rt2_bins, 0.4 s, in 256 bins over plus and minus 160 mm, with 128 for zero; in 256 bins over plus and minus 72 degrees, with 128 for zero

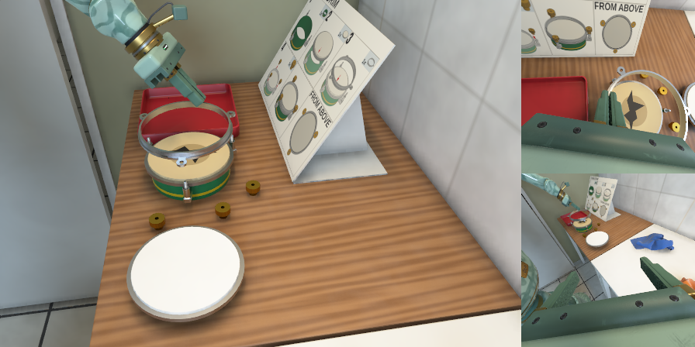R 361 -186 276, 35 81 -47, 94 -34 11, 110. L 436 567 130, 63 -5 -78, -10 -100 -2, 2. Base. Camera 570 -143 504, -1 79 -62, 100 2 0

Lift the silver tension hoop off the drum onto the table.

0 128 128 128 128 128 128 0 175 95 145 127 128 133 255 128 128 128
